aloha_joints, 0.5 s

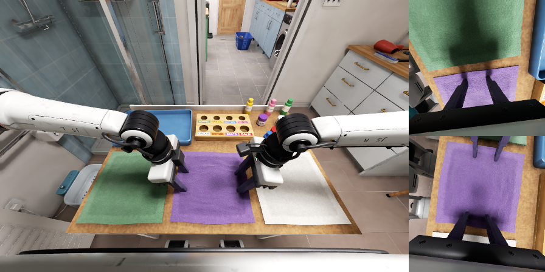R joints 94 50 -109 131 -97 64 -7, 328 -122 17, 1 23 -97, 100 -3 0, 48. L joints 96 38 -109 126 -95 62 -4, 334 70 18, 0 -22 -98, 100 -3 1, 54. Torso joints 287. Base. Head 0 50. Camera 146 0 472, 64 0 -76, 0 -100 0
[1.674, 0.656, -1.909, 2.198, -1.659, 1.078, -0.061, 0.42, 1.645, 0.869, -1.895, 2.287, -1.688, 1.110, -0.122, 0.37, 0.287, 0.000, 0.000, 0.000, -0.002, 0.871]

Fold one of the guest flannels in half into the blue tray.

[1.671, 0.655, -1.911, 2.198, -1.664, 1.075, -0.059, 0.32, 1.639, 0.868, -1.899, 2.285, -1.695, 1.106, -0.121, 0.32, 0.287, 0.000, 0.000, 0.000, -0.001, 0.871]
